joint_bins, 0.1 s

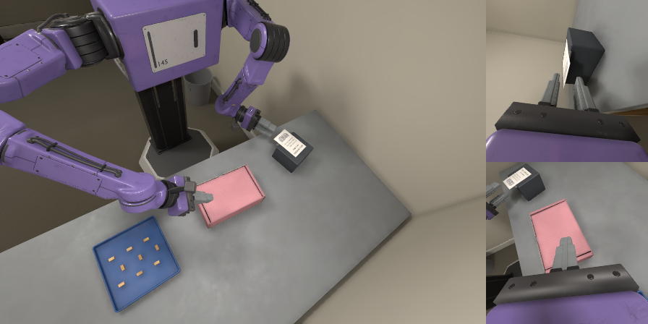R joints 114 60 48 105 -28 -33 128, 548 -165 148, 30 70 -65, 92 -39 0, 0. L joints 107 -15 17 126 0 133 45, 433 221 78, 88 46 -10, -10 -2 -99, 30. Torso joints 708. Base. Camera 720 -294 777, -29 41 -87, 60 78 16

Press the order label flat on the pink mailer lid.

128 128 128 128 128 128 128 0 128 128 128 128 128 128 128 82 128 128 128 128
